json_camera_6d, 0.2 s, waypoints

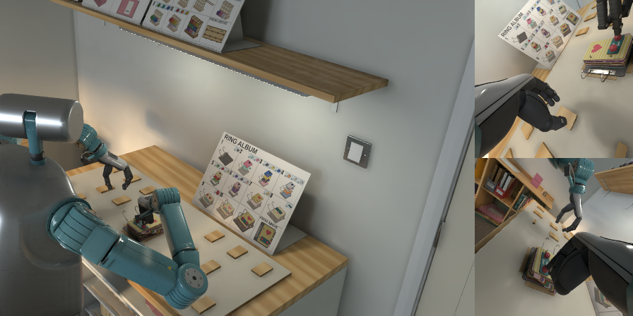R -305 212 1616, -18 78 60, -47 -61 64, 0, tips 21 44 80, 17 48 125, 6 43 74. L -436 101 1780, -8 89 44, -95 6 -29, 34, tips 14 -22 125, 23 -71 126, 7 -72 125. Base. Camera 1005, 8 -89 -44
{"right": {"position": [-0.305, 0.212, 1.616], "rotation": [-0.866, 0.166, -0.471, -0.466, -0.607, 0.644], "gripper": 0.000, "thumb": [0.021, 0.044, 0.080], "index": [0.017, 0.048, 0.125], "middle": [0.006, 0.043, 0.074]}, "left": {"position": [-0.436, 0.101, 1.780], "rotation": [0.287, 0.445, -0.848, -0.955, 0.058, -0.292], "gripper": 0.034, "thumb": [0.014, -0.022, 0.125], "index": [0.023, -0.071, 0.126], "middle": [0.007, -0.072, 0.125]}, "base": [0.000, 0.000, 0.000]}

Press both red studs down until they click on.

{"right": {"position": [-0.304, 0.222, 1.621], "rotation": [-0.866, 0.163, -0.472, -0.469, -0.593, 0.655], "gripper": 0.000, "thumb": [0.022, 0.044, 0.080], "index": [0.017, 0.048, 0.125], "middle": [0.006, 0.043, 0.075]}, "left": {"position": [-0.436, 0.101, 1.780], "rotation": [0.277, 0.445, -0.852, -0.958, 0.053, -0.283], "gripper": 0.034, "thumb": [0.015, -0.022, 0.125], "index": [0.023, -0.071, 0.126], "middle": [0.007, -0.072, 0.125]}, "base": [0.000, 0.000, 0.000]}
